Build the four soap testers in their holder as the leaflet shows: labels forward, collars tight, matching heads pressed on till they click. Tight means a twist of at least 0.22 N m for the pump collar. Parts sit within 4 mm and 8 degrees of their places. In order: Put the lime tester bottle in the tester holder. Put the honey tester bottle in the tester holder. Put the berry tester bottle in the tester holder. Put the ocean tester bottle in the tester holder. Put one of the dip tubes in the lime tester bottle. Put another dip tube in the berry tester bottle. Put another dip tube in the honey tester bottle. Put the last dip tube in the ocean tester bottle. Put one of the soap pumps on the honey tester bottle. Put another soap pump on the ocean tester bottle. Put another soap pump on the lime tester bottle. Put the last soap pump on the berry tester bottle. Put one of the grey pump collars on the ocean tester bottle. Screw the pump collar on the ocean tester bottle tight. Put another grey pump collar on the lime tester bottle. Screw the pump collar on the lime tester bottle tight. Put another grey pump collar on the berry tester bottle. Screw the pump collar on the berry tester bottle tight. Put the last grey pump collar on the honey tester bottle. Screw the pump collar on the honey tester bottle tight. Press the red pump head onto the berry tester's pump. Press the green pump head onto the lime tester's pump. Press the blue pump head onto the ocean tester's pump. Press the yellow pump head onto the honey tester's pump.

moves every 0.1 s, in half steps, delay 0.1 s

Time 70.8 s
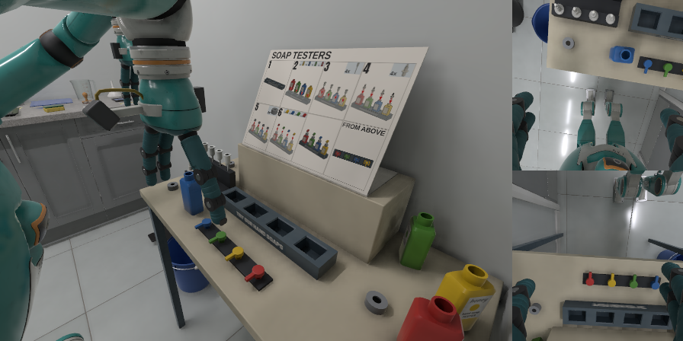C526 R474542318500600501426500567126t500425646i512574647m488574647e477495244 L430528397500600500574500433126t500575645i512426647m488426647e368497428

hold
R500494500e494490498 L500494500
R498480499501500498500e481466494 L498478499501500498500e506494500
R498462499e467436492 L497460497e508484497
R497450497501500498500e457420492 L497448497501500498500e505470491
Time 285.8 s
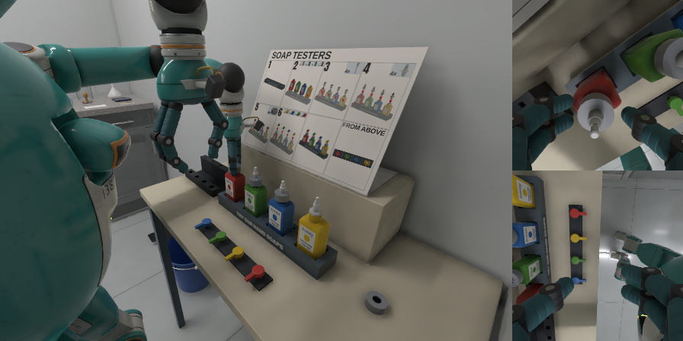C526 R474538339500600500431500428049t500467645i512532647m488532646e500469270 L483572402500600500515500401049t500533645i512467647m488467647e426505448

L503498500500384500500
L499502502500384500500
L500500503500382500500
L502500501500382500500
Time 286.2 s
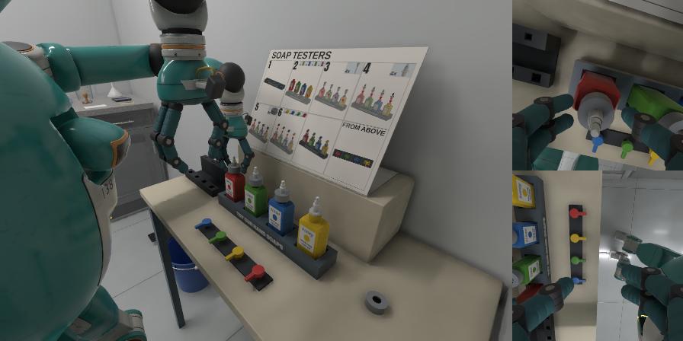C526 R474538339500600500431500428049t500467645i512532647m488532646e500469270 L484572402500600500586500450049t500533645i512467647m488467647e426504448

L500500500500382500500e501492498
L500500500500382500500
L499500502500382500500
L499500502499382502500
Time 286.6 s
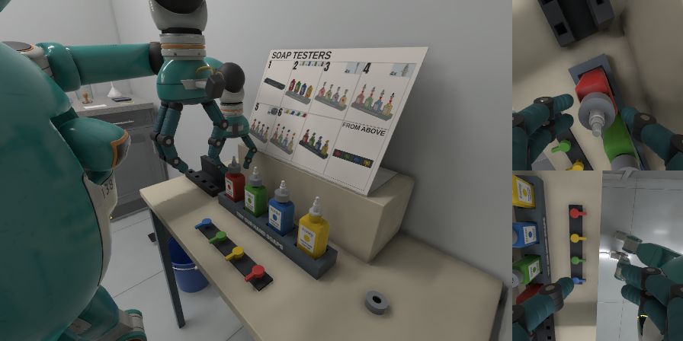C526 R474538339500600500431500428049t500467645i512532647m488532646e500468270 L484572402500600500593500536049t500533645i512467647m488467647e426503447

L499500502500382500500
L500500500500382500500
L500500500500384500500e500490500
L500500500500392500500
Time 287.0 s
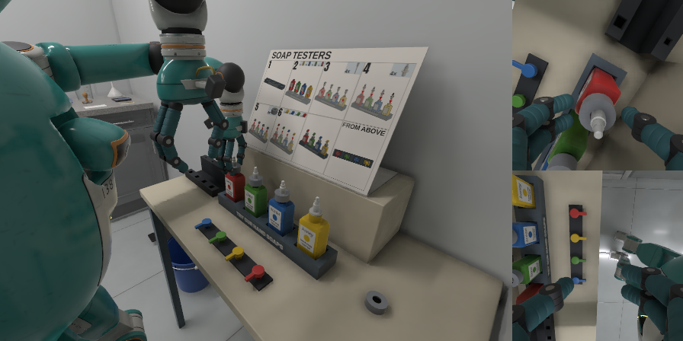C526 R474538339500600500431500428049t500467645i512532647m488532646e500468270 L484572402500600500530500595049t500533645i512467647m488467647e426503448

L500500500500432500500
L500498500500476500500
hold
hold
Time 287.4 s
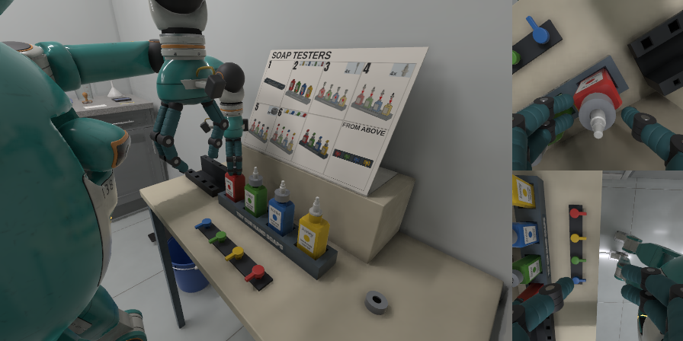C526 R474538339500600500431500428049t500467645i512532647m488532646e500469270 L484572402500600501489499599049t500533645i512467647m488467647e426502447

L499500502t500496500i500504500m500504500
Lt500495500i500505500m500505500
Lt500495500m500505500
Lt500495500i500505500m500505500
Lt500495500i500505500m500505500
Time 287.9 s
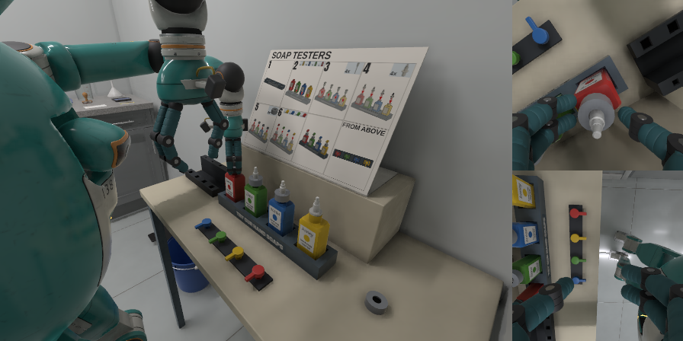C526 R474538339500600500431500428049t500467645i512532647m488532646e500469270 L483572403500600501489499599043t500530645i512470647m488470647e425502448

Lt500495500i500505500m500505500
Lt500495500i500505500m500505500
L500500500500506500500t500495500i500505500m500505500
L500500500500548500500t500500499i500505500m500501500
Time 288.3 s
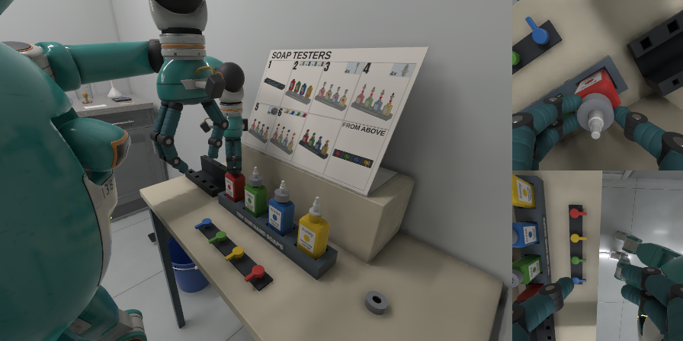C526 R474538339500600500431500428049t500467645i512532647m488532646e500469270 L483572403500600501489499599031t500524646i512476647m488476647e426502448

L502500501500592500500t500495498i500503499m500504499
L503500500500610500500t500485494i500510496m500511496
L501500498500614500500t500475490i500516493m500518493
L500500500500614500500t500474489i500519493m500520493
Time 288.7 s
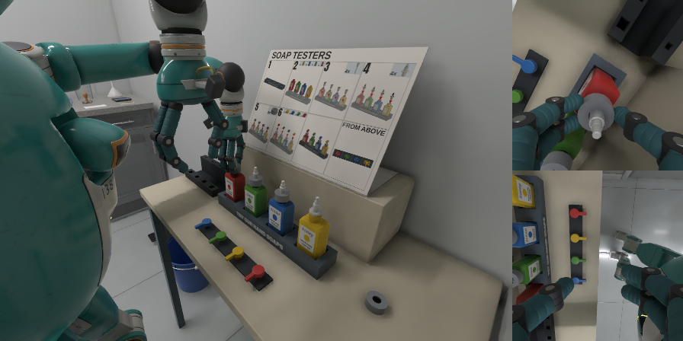C526 R474538339500600500431500428049t500467645i512532647m488532646e500469270 L484572403500600500544500590029t500523645i512478646m488477647e426503448

L500500500500614500500
L501500498500614500500m500520493e501498498
L501500498500616500500
L500500497500616500500
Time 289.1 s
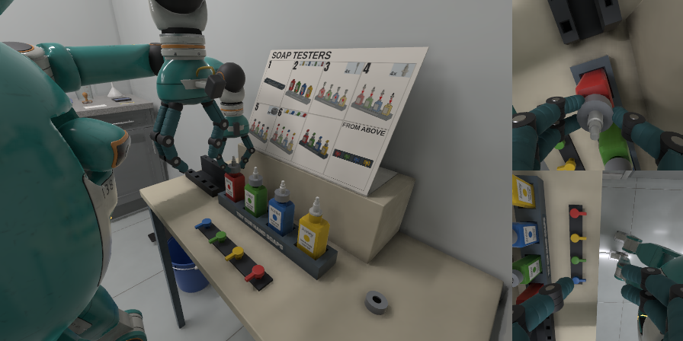C526 R474538339500600500431500428049t500467645i512532647m488532646e500469270 L484572403500600500597500524026t500522645i512479646m488478646e426504448

L498500499500614500500
L500500500501614498500
L500500500498614499500
L498500499500614500500
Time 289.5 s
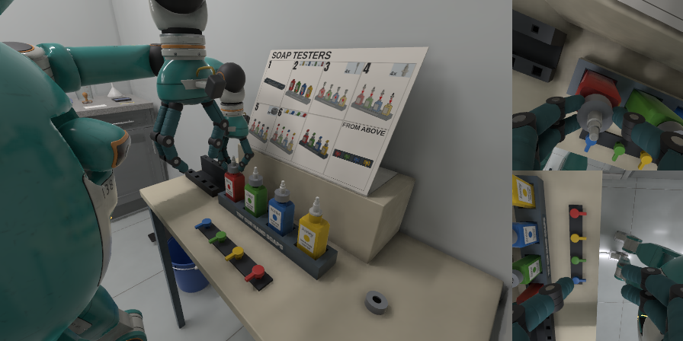C526 R474538339500600500431500428049t500467645i512532647m488532646e500469270 L484572402500600500587500450026t500522645i512479646m488478646e426505448

L497500500500614500500
L498500499500616500500e499496502
L500500500500616500500
L500500500500614500500
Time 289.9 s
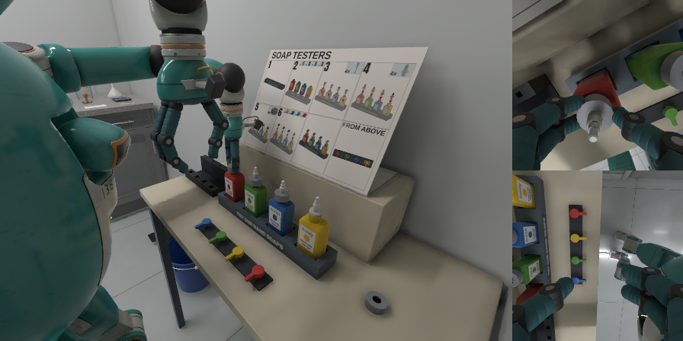C526 R474538339500600500431500428049t500467645i512532647m488532646e500469270 L483573402499600500507500400026t500522645i512479646m488478646e426505448

L499500502498608499500
L499500502498582499500
L500500500500554500500
L500500500500540500500
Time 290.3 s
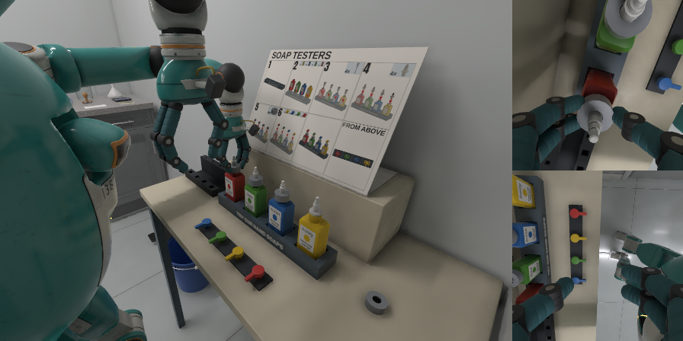C526 R474538339500600500431500428049t500467645i512532647m488532646e500469270 L483573402500600500436500423026t500522645i512479646m488478646e425506448

L500500500500536500500
L500500500500536500500
L500500500500536500500
L500500500500528500500
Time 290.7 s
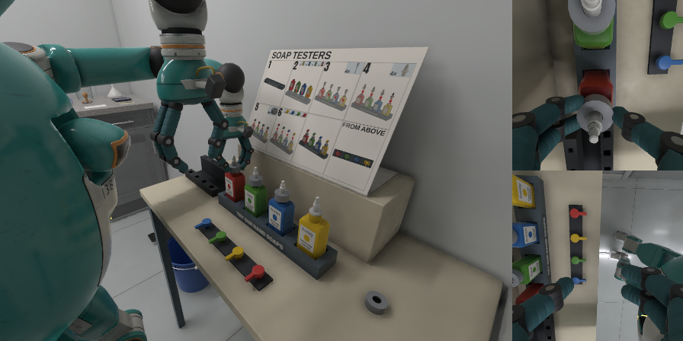C526 R474538339500600500431500428049t500467645i512532647m488532646e500469270 L483573402499600500417500444026t500522645i512479646m488478646e425506448

L500500500500518500500
L500500500500514500500
L500500500500514500500
L500500500500496500500
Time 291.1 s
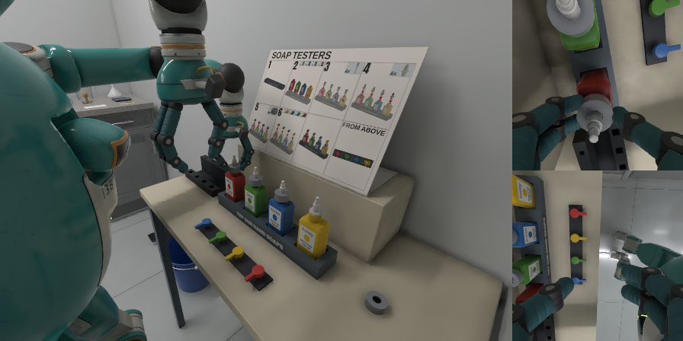C526 R474538339500600500431500428049t500467645i512532647m488532646e500469270 L483573402499600500410500457027t500522645i512478646m488478646e425506448

L500500500500492500500
hold
hold
hold
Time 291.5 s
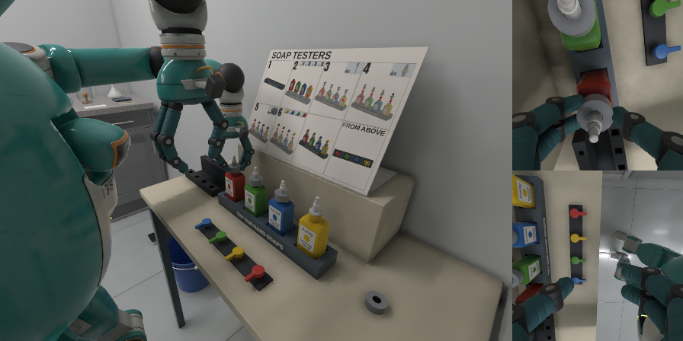C526 R474538339500600500431500428049t500467645i512532647m488532646e500469270 L483573402500600500411500455026t500522645i512479646m488478646e425506448

R520512496500490500500 Lt500484494i500512496m500513496
R543528490500476500500 Lt500496499i500503499m500503499
R567544484500464500500 L502500501500504500500t500501500i500499500m500499500
R586556480500454500500 Lt500502500i500498500m500498500
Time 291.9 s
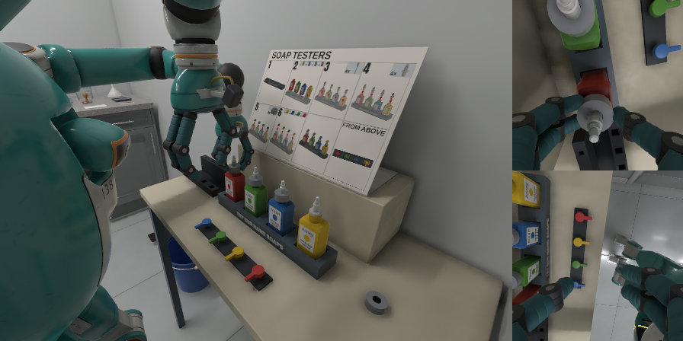C526 R480542338500600500440500420049t500467645i512532647m488532646e501472268 L483573402500600500410500456028t500523645i512478646m488477647e425506448

R598562476500448500500 L500500500500504500500t500503500i500497500m500497500
R599564475501444498500 L500496500t500505500i500495500m500495500
R598564476501444498500e505538476 L500476500500500500500t500510500i500491500m500490500
R599564477500444497500 L497454503500494500500t500508500m500492500
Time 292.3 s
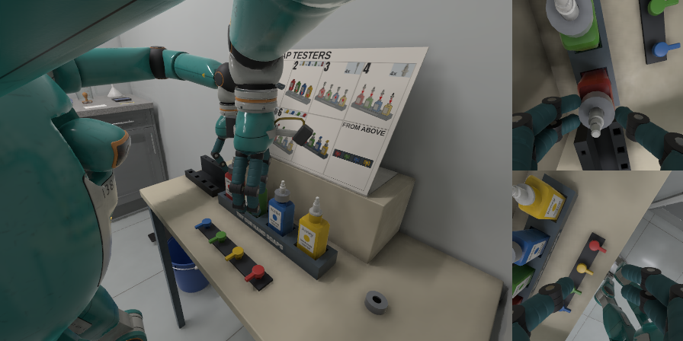C526 R502555333499600500476500403049t500467645i512532647m488532646e504483260 L483572402500600500409500458037t500527645i512474646m488473647e425506448

R599564477500444497500 L489442525500482500500m500495500
R600566476500444500500 L477442551500472500500
R599564477500444500500 L463450579500472500500
R599564477501444498500 L453462600499474502500
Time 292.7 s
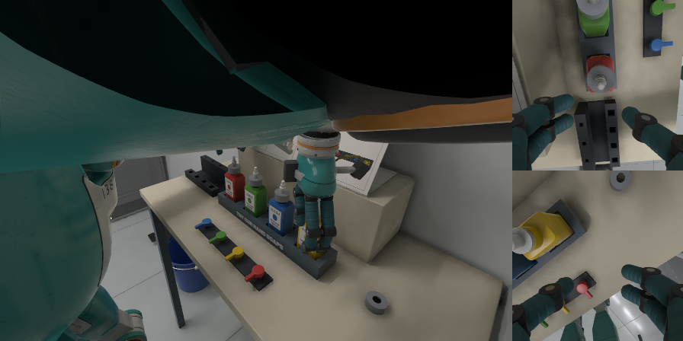C526 R524569328499600500517500402049t500467645i512532647m488532646e506491258 L480559410500600500417500445050t500534645i512467646m488467647e420500452

R598564479501448498500 L448474611499476502500
R596566478501452498500 L448478611500478500500
R591570481501452498500 L451482608500478500500e418482527
R580572482500450497500 L453484603502478501500
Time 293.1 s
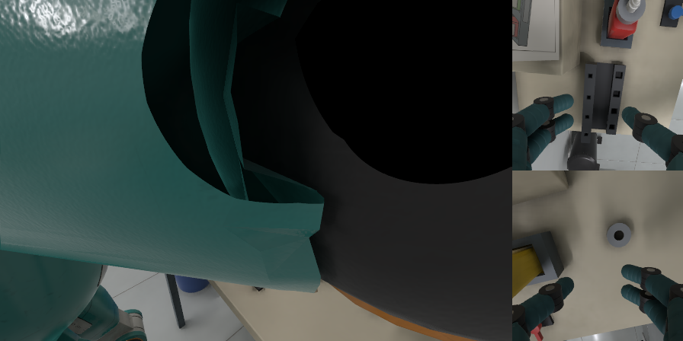C526 R545584322499600500553500415049t500467645i512532647m488532646e508501261 L468553434500600500428500430050t500534645i512467646m488467647e401496461

R555560489500452497500 L465492580502478501500
R530542497501460498500 L477500551500478500500
R510522501501476498500 L489504525500486500500
R502508501 L496502507
